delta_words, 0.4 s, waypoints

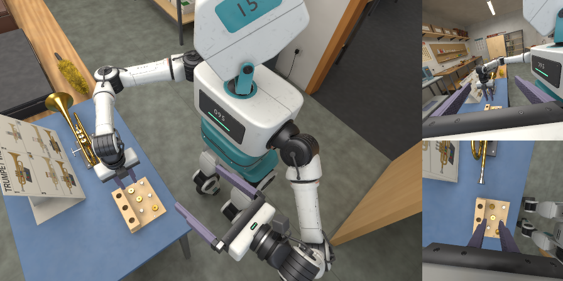R -273 842 367, 0 100 0, 81 0 58, 35. L -1 545 225, -73 13 67, 68 6 73, 128. Base. Camera 995, 4 83 56, 100 -4 0

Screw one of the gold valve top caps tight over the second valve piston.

R right 14 down 94 near 13 tipaway 0 L right 0 B500500500
